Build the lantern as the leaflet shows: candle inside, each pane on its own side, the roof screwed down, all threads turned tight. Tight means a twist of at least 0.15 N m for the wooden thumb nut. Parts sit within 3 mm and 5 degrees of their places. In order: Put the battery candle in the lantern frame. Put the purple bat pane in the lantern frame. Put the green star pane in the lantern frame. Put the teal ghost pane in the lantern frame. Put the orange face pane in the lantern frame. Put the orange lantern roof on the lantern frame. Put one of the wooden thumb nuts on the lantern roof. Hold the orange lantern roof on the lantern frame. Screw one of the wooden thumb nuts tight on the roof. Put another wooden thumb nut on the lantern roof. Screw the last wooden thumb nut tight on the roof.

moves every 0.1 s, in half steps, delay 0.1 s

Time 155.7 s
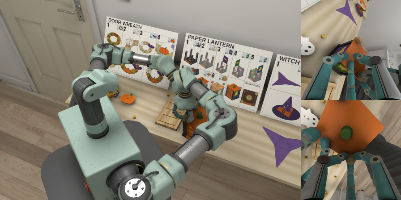C548 R505794488500600500431500428018t500483645i514508645m484508645e531727423 L520793505560552439537415463013t500515647i512493647m487493647e416749547

R494500498500648500500 Li504493502
R496500498500648500500 Li504493502
R496500498500644500500
R496500498500624500500 Li504493502
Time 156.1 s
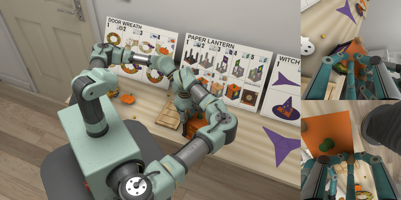C548 R505794488500600500401500490018t500483645i514508645m485508645e531731423 L520793505560552439537415463013t500515647i512493647m487493647e416748547

R498500499500600500500
R498500499500580500500
R498500499500570500500
R498500499500566500500i467488476
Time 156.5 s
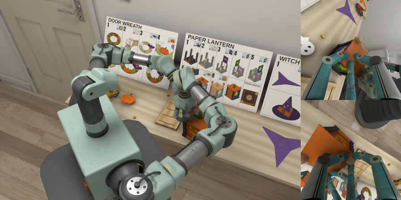C548 R505794489500600500415500552018t500483644i515506645m486510645e531735423 L520793505560552439537415463013t500515647i513493646m488493647e416748547

R499498497500562500500i466490476m528477475
R499498497500546500500
Ri465491476m527475475
hold
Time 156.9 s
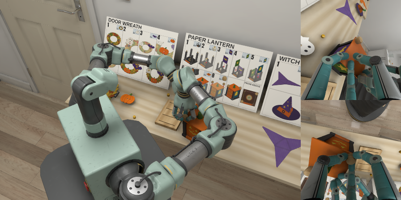C548 R505794489500600500433500574018t500483644i516505644m487511645e530737423 L520793505560552439537415463013t500515647i513493646m488493647e416748547

hold
Ri465493476m527474474 Li504492503
hold
R499498497500506500500
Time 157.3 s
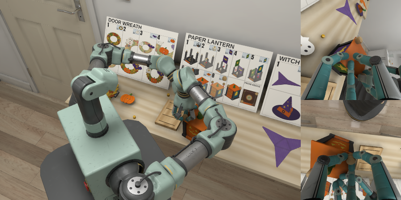C548 R505794489500600500436500577018t500483644i516505644m487510645e530737423 L520793505560552439537415463013t500515647i513493646m488493647e416748547

R499498497500524500500
R499498497500540500500i465494477m527473474
R499498497500538500500
R499498497500526500500
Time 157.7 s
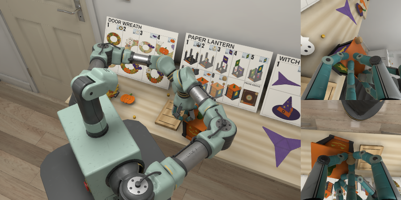C548 R505794489500600500443500582018t500483644i516505644m486510645e530738423 L520793505560552439537415463013t500515647i513493647m488493647e416748547

Ri464495477m526472474
hold
hold
Ri464496477m526471474
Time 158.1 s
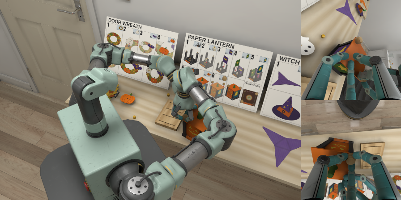C548 R505794489500600500451500587018t500483644i515505644m486510645e530739423 L520793505560552439537415463013t500515647i513493647m488493647e416748547

Rt501519489i471494482m524478480
Rt500507497i490498496m508492495
Rt500499500i501500500m499500500
Rt500498500i501501500m498501500
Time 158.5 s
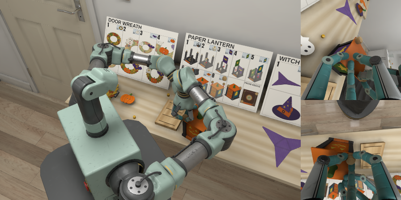C548 R505794489500600500452500588019t500483645i516505645m486511645e530739423 L520793505560552439537415463013t500515647i513493647m488493647e416748547

Rt500497500i502502500m498501500
Rt500497500i503503500m497501500
Rt500494501i505506501m494501501
Ri504506501m494501501
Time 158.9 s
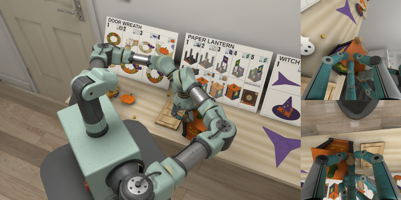C548 R505794489500600500452500588025t500479645i519507645m483513645e530739423 L520793505560552439537415463013t500515647i513493647m488493647e416748547

Rt500496501i503505501m495501501
Rm495501501
hold
Ri501501501m496501501
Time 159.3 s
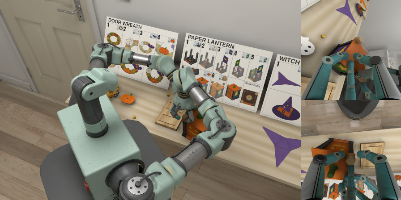C548 R505794489500600500452500588036t500474646i523513646m477513646e530739423 L520793505560552439537415463013t500515647i513493647m488493647e416748547

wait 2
R501478498t500499500m497501501 L496486498t500508500i512487502m489486502
R502456490503500499500 L491462501t500513500i518483501m483482501
R504440460506500496500m499500501 L463442515i519483500m481482501
R506438422511500494500m502500500 L431432530i512492499m485487500
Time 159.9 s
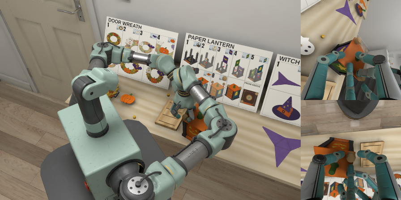C548 R506789488501600501452499588040t500473646i524514647m474514647e532736422 L519790506559553439537415463046t500526647i527479648m475479648e414746547

R508442388516500492500 L401430545i500504499m497501499
R510448368520500489500 L383434551i495508499m504509499
R512454358520500489500 L386444550i494507499m506510499
R514458358520500489500 L398452546i496504500m505507500
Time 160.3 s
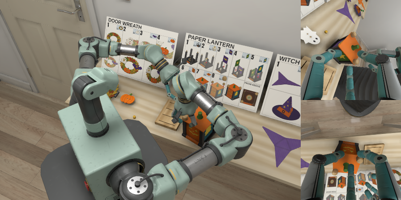C548 R507781470506599511452493588039t500473646i524514647m476514647e543733406 L503779514560553440537415462045t500528647i526484646m473483647e398737548

R513462371517500490500 L420464536i498502500
R511468385516500492500 L441472527
R509474411512500492500 L463482515
R507480431509500495500
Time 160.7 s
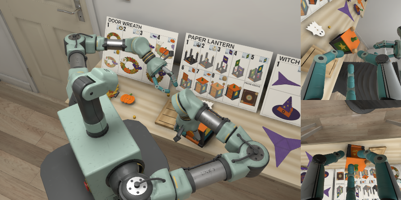C548 R509776453511597520452488587039t500473646i524514647m476514647e549732393 L492775519560553439537415463040t500528647i525485646m476486647e389733546

R503486458
hold
hold
hold
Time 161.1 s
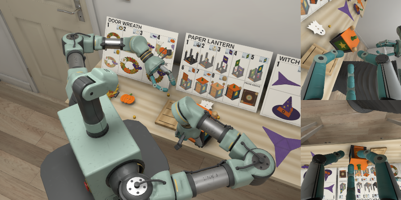C548 R510774447512597523451486586039t500473646i524514647m476514647e551731385 L491774520559553439537415463040t500528647i525485646m476486647e387732546

hold
L499496497
hold
hold
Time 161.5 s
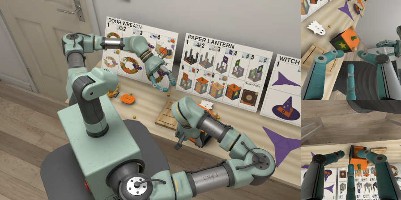C548 R510774447512597522451486586039t500473646i524514647m476514647e551731385 L491774520559553439537415463040t500528647i525485646m476486647e387732546

hold
hold
hold
hold
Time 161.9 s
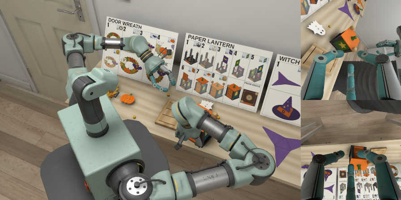C548 R510774447512597522451486586039t500473646i524514647m476514647e551731385 L491774520559553439537415463040t500528647i525485646m476486647e387732546

done
